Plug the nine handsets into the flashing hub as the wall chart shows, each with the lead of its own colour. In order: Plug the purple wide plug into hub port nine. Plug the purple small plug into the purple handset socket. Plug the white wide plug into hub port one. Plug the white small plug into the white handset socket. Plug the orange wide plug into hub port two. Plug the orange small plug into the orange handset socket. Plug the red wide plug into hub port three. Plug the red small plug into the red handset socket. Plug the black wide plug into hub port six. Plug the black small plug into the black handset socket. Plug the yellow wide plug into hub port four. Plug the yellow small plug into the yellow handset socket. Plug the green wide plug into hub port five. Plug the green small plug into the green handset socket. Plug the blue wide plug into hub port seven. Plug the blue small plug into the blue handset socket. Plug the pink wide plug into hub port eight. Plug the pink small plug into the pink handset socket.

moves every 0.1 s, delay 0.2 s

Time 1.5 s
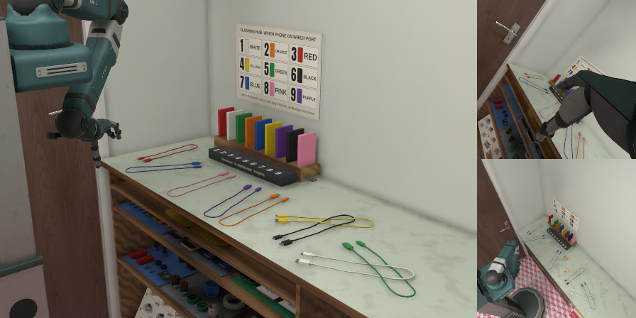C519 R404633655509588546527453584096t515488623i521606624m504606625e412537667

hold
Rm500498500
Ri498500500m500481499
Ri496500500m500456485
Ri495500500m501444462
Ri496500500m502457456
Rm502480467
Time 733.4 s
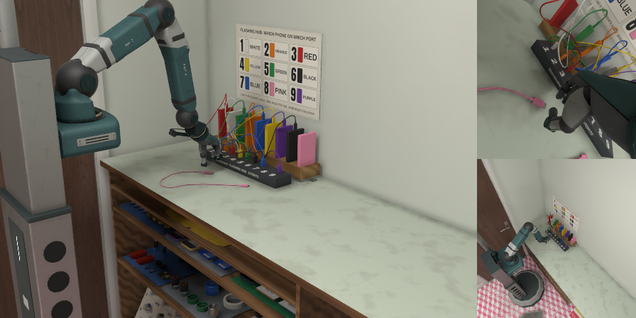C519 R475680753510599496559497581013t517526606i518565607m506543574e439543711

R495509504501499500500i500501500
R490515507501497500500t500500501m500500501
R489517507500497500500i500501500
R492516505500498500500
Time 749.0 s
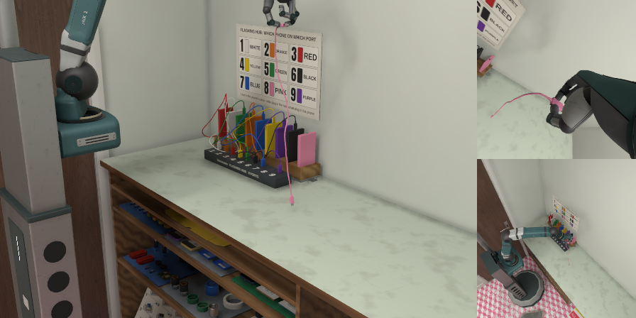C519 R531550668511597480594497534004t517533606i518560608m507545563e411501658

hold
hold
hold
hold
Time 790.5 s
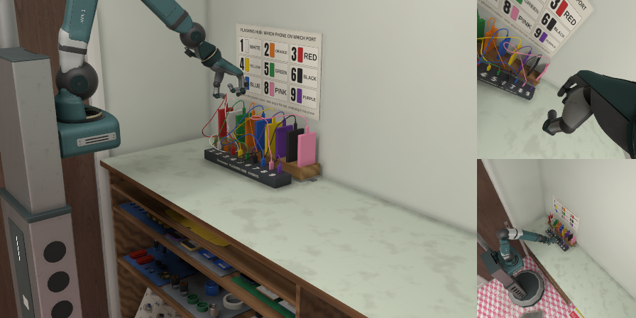C519 R493607701503600501593497536022t517521606i517573607m506544575e403499662

hold
hold
hold
hold
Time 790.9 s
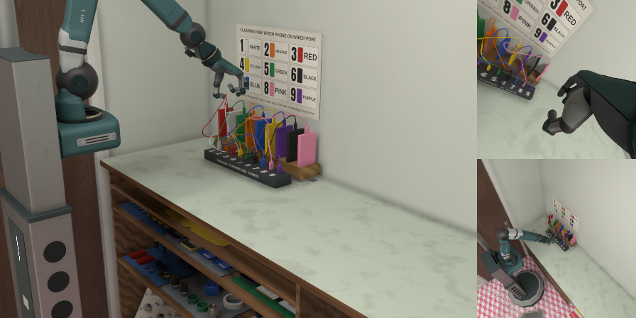C519 R494607701503600501593497536022t517521606i517573607m506544575e403499662

done
